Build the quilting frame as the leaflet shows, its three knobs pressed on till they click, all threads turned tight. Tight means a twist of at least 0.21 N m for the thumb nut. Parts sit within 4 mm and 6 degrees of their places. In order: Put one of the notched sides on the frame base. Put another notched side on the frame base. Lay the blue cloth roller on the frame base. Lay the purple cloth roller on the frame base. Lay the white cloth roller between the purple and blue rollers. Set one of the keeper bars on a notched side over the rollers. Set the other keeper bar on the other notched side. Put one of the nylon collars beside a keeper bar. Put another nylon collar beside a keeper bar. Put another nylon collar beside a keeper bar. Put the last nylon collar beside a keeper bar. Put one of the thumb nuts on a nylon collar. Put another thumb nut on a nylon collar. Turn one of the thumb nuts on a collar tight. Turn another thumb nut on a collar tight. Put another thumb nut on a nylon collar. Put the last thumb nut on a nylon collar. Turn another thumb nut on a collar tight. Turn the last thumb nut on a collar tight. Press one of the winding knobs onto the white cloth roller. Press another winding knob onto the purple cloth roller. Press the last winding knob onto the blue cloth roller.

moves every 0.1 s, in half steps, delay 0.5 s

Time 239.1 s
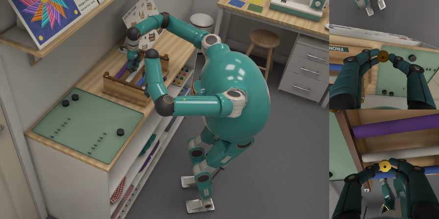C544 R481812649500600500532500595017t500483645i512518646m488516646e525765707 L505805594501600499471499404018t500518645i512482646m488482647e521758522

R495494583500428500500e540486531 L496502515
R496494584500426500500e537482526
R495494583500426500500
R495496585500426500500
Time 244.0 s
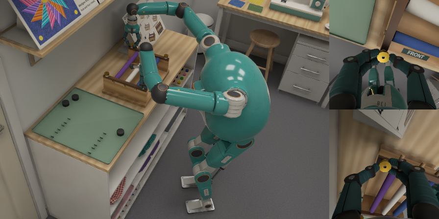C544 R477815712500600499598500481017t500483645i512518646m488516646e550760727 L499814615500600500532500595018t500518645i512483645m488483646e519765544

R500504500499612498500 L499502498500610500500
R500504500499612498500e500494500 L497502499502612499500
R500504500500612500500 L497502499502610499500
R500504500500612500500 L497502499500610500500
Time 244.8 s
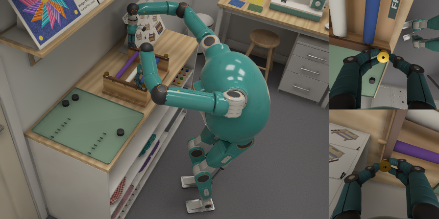C544 R477815713500600500473500404017t500483645i512518646m488516646e550759727 L499814614500600500592500461018t500518645i512482646m488483646e519766543

hold
hold
R498504501500496500500t500506498i500495499m500495499 L500502500500496500500t500494498i500504499m500505499
R498504501500486500500t500501500i500499500m500500501 L500502500500486500500t500501500i500501500m500501500
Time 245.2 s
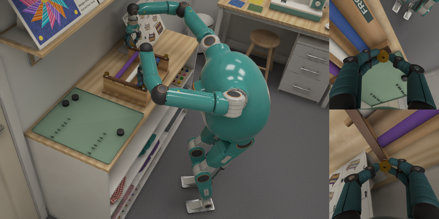C544 R478815713500600500414500449017t500483645i512518646m488516646e551759727 L499814614500600500540500408018t500518645i512482646m488483646e519766543

R498504501500450500500t500499500i500501500m500502500 L500502500500452500500t500502500i500498500m500499500
R498504501500414500500t500497500i500503500m500503500 L500502500499416498500t500503500i500497500m500498500
R498504501500398500500t500496500i500504500m500504500 L500502500499398498500t500504500i500496500m500496500
R500502500500396500500m500504500e498496501 L501502502500396500500t500503500i500497500
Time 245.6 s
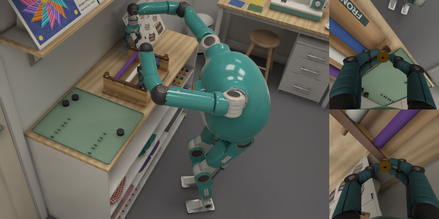C544 R478815713500600500412500453017t500483645i512518646m488516646e551759727 L499814614500600500536500407018t500518645i512482646m488483646e519766543

R499500498500396500500m500503500 L501502502500396500500t500503500
R497500499501396502500t500498500m500503500 L501500502500396500500
R499504498501394502500t500498500 L499502503500394500500m500499500
R499502498500394500500m500502500 L499502503498394501500t500501500i500499501
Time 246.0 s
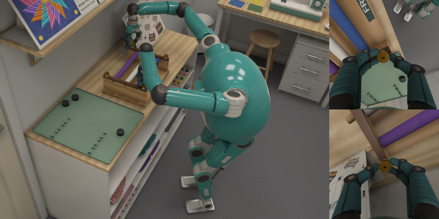C544 R477815713499600500441500420022t500480645i512521647m488518646e550760727 L499814614501600500572499431023t500520645i512480646m488481646e519766543

R500502500500396500500 L499502503498396501500
R499502498498396501500 L499500503500396500500
R499500498499394503500 L498500501500396500500
R499502498501396502500 L499502498500396500500
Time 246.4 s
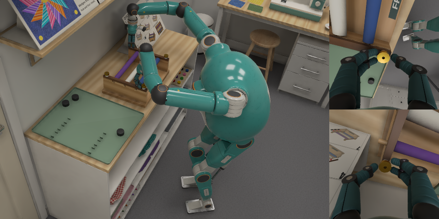C544 R477816713499600500515500401028t500477645i512523647m488522646e550760727 L499814615501600500600499502029t500524645i512478646m488477647e519766543

R499502498500396500500e493496497 L500502500500396500500
R499502498500396500500 L498502501500394500500
R499500498501396502500 L498502501500394500500
R502500499501396502500 L500500500500396500500
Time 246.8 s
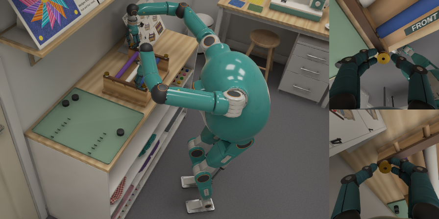C544 R477816712500600499580500441030t500476646i512523647m488523646e550761727 L499814615500600500569500572031t500524645i512477647m488477647e519765544

R502500499500394500500 L499500498500396500500
R502500499500396500500 L499500498499396498500
R502502499498396501500 L499500498499396498500
R502500499498396501500 L500500500498396501500e499504503
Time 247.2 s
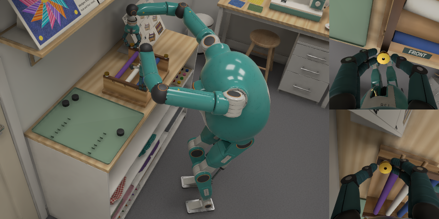C544 R477816712500600499599500514030t500476646i512523647m488523646e549761727 L499815615500600500498500600031t500524645i512477647m488477647e519765543

R502500499500396500500 L499502498498396501500
R502500499501394502500 L499502498500396500500
R500500500501396502500 L499500498500396500500
R501500502500396500500 L502500499500394500500
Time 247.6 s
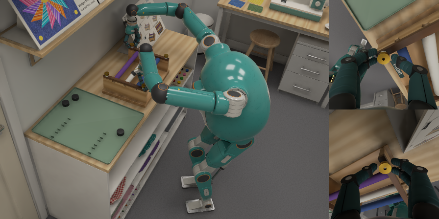C544 R477816712501600500560500580030t500476646i512523647m488523646e549761727 L498815615500600500428500569031t500524645i512477647m488477647e519764543

R501500502500396500500e500496500 L502500499500396500500
R501500502498396501500 L499500498500396500500
R501500502498396501500 L502500499499396498500
R501500502500396500500 L502500499499394498500
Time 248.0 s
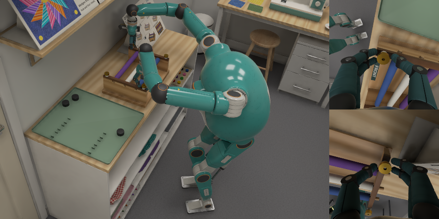C544 R477816712500600500486500599030t500476646i512523647m488523646e550762727 L498815615500600500400500499031t500524645i512477647m488477647e519764543

R501500502501394502500 L500500500500394500500
R500500500500402500500 L500500500500402500500
R500500500500440500500 L502500499500440500500
R500502500500478500500 L502500499500478500500
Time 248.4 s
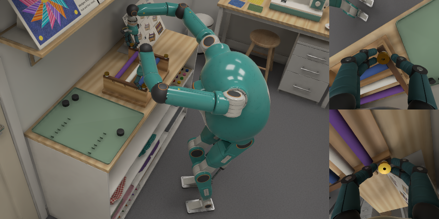C544 R478816712500600500420500561030t500476646i512523647m488523646e550762727 L498815614500600500430500429031t500524645i512477647m488477647e519763543

L500500500
hold
Rt500504500i500496500m500496500 L500500500500502500500t500496500i500505500m500504500
R500500500500504500500t500505500i500495500 L500500500500504500500t500495500i500506500m500505500
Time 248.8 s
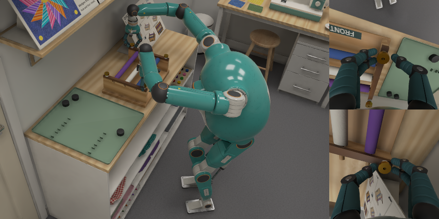C544 R478816712500600500400500493030t500476646i512523647m488523646e550762727 L499815614501600500495500400031t500524645i512477647m488477647e519762543

R500498500500508500500t500505500i500495500m500496500 L500498500500508500500m500505500
R501498502500516500500t500505500i500495500m500496500 L500498500500516500500t500495500i500506500m500505500
R500498500500530500500t500501500i500495500m500496500 L498500501500530500500t500495500i500501499m500505500
R500500500500562500500i500495500m500496500 L498500501500562500500t500498500m500501500
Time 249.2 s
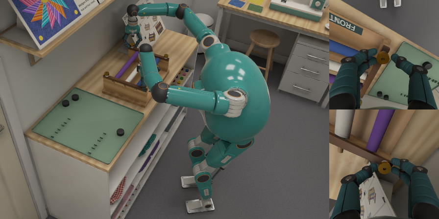C544 R478816712500600501401500488030t500476646i512523647m488523646e550762727 L499815614500600500500500400030t500524645i512477647m488477647e519762543

R499500498500592500500t500503499i500498499m500499500e500494500 L498500501500592500500t500496498i500505498m500503498
R500500500499606498500t500509497i500496498m500496498 L498500501500606500500t500492496i500510497m500506497
R500498500499610498500t500514495i500493497m500493497 L501500502500610500500m500507497
R499498498502610499500t500514495i500491497m500491497 L501498502501610502500
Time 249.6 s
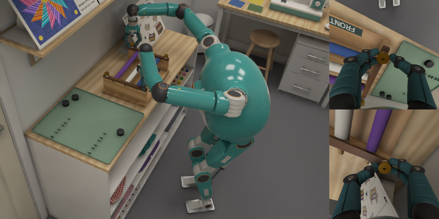C544 R478816712500600500400500498021t500481646i512518647m488519646e550762727 L499815614500600500490500401020t500519646i512482647m488482647e519762543

R497498499502610499500t500514495 L500498500502610499500
R498498501500610500500i500491497 L498498501500610500500t500491497
R498498501500610500500t500512495i500492497 L498498501500610500500m500507498
R498498501500610500500t500513495i500491497 L500498500500610500500t500489496i500509497m500508497
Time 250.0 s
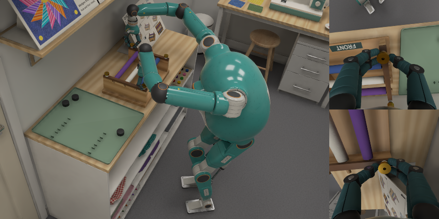C544 R478816712501600500428501569018t500482645i512516646m488517646e550762727 L498815615500600499423500437018t500518645i512483646m488483646e519764543

R498498501500612500500e496492498 L500498500502612499500t500490496
R498498501502610499500 L501498502502612499500t500489496i500510497m500509497
R498498501502610499500 L500498500501610502500
R501498502500610500500 L502498499501610502500
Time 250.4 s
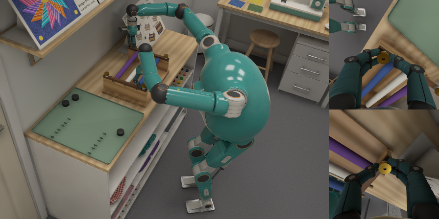C544 R477816712501600500491501600017t500483645i512516646m488517646e549762727 L498815615500600499400500503017t500518645i512483647m488483646e519765544

R501498502500610500500 L502498499500610500500
R501498502499610498500 L500498500500610500500
R500498500499610498500 L500498500500610500500
R500498500502610499500t500511496i500492497m500492497 L500498500502610499500
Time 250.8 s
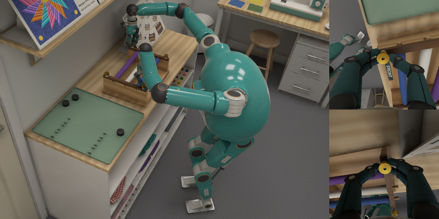C544 R477816712500600500574500567016t500483645i512516646m488517646e549761727 L498815615500600500443500582017t500517645i512483647m488483646e519765544

R500498500502610499500t500512496i500491497m500491497 L500498500502610499500
R500498500499610498500t500509497i500494498m500494498e500490500 L500498500501610502500
R500498500499610498500 L500498500501610502500
R500498500500610500500 L500498500502610499500
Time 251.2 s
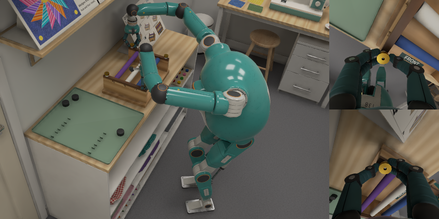C544 R477816712500600499600500501017t500483645i512516647m488517646e550761727 L499815615500600500512500599017t500517645i512483647m488484646e519766544

R500498500500610500500i500492497m500493497 L499498498502610499500
R500498500500610500500t500511496i500491497m500492497 L499498498500610500500
R500498500500610500500t500512495i500490496m500491496 L500498500500612500500
R500498500500612500500m500490497 L500498500500612500500
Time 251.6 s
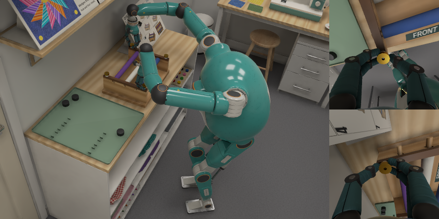C544 R477816713500600499568500427017t500483646i512516647m488517646e550760727 L499815615500600500581500559017t500518645i512483647m488484646e519766543

R500498500499610498500 L500498500502610499500
R499498498499610498500m500491497 L500498500502610499500
R499498498500602500500 L500498500500602500500
R500496500500564500500 L500498500500566500500
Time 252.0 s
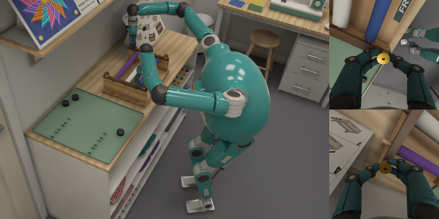C544 R478816713499600500493500400017t500483646i512516647m488517646e551760727 L499815615500600499598500480017t500518645i512484647m488484646e519767543

R498496501500524500500
Rt500511496i500492498m500493498
Rt500512495i500491497m500492497
Rt500513495
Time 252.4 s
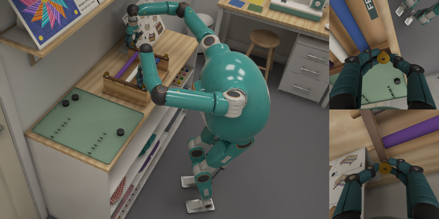C544 R478817712500600500422500437016t500483646i512516646m488517646e550760727 L499815614501600500552499415017t500518645i512483647m488484646e519767543

R498498501m500491497
R498498501501498502500t500507498i500495499m500496499 L500498500500498500500t500494498i500505499m500504499
R498498501501494502500t500499500i500500501m500500501 L500498500500494500500t500501500i500501500m500501500
R498498501500470500500t500498500i500502500m500502500 L500498500500470500500t500502500i500499500m500498500
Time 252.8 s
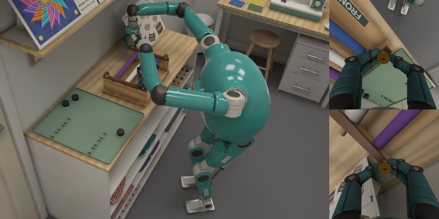C544 R478816712501600500412501453017t500483646i512516647m488517646e550760727 L499815614501600499535499406017t500518645i512483647m488484646e519767543

R498498501500430500500t500497500i500503500m500503500 L501500502500432500500t500503500i500497500m500497500
R498500501500404500500t500497499i500504499m500504499e501496502 L501500502500406500500t500503500i500496500m500496500
R499500503500396500500t500496499i500506499m500506499 L502500499500398500500t500504500i500494500m500495500
R498500501498396501500t500496500m500504500 L502500499498396501500t500504500
R500502500500396500500t500497500i500503500 L501500502498394501500t500502500
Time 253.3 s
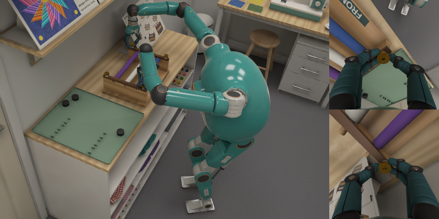C544 R478816712500600501416500445020t500480646i512517648m488518647e550760727 L499815614501600499544499410020t500520645i512483647m488483647e519767543

R497500499501394502500t500499500 L499498503500394500500
R497498499501394502500 L498500501500396500500i500500499
R499498498500396500500 L500500500500396500500
R499498498498396501500 L501498502500394500500
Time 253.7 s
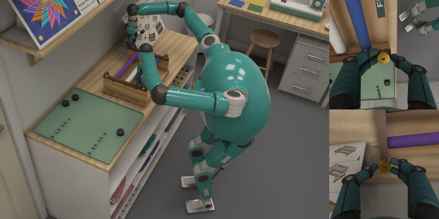C544 R477816713500600500476500403029t500476645i512523646m488523646e550760727 L499815614501600500593499463029t500524645i512477647m488478647e519766543

R500500500498396501500e500496500 L498498501500394500500
R500500500500394500500 L498500501498396501500e499502503
R499498498501396502500 L498500501498396501500
R499500498501396502500 L498502501500396500500
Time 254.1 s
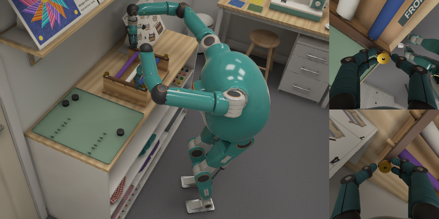C544 R477816712500600500552500414031t500475645i512524647m488524647e550760727 L499815615501600500592500540031t500525645i512477647m488477647e519766543

R500496500501396502500 L498496501500396500500
R501500497500394500500 L500500500500396500500
R501500497500396500500 L499500498500396500500
R500500500500396500500e503496501 L499500498500396500500
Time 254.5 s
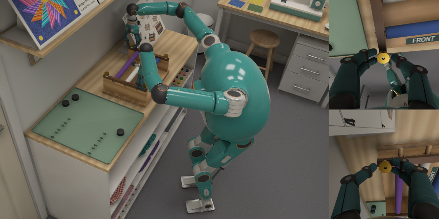C544 R477816712500600499597500476031t500475645i512524647m488524647e549761727 L499815615500600500536500593031t500525645i512477646m488477647e519766544

R502500499498396501500 L499500498500396500500
R502498499498396501500 L499498498497396499500
R502500499500396500500 L499498498499394498500
R500500500501396502500 L500500500500396500500
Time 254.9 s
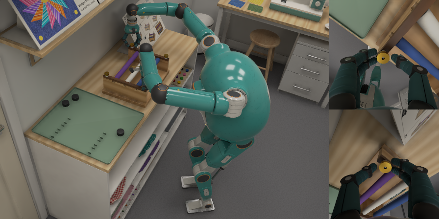C544 R477816712500600500586500551031t500475645i512524647m488524647e549762727 L499815615500600500460500592031t500525645i512477646m488477647e519765543

R500500500501396502500 L499502498500396500500
R503500501500394500500 L499500498500394500500
R503500501500396500500 L502500499500396500500
R501500502498396501500 L502500499500396500500
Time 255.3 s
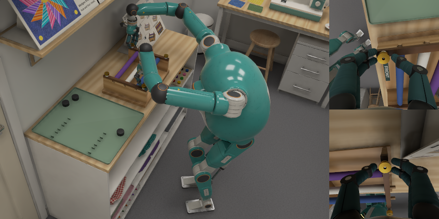C544 R477816712501600500524500597031t500475645i512524647m488524647e549761727 L498815615500600500407500537031t500525645i512477646m488477647e519764543

R501500502498396501500e500494500 L502500499499396498500
R501500502500396500500 L500498500499396498500
R501500502501394502500 L500498500498394501500
R501504502500394500500 L502502499498394501500
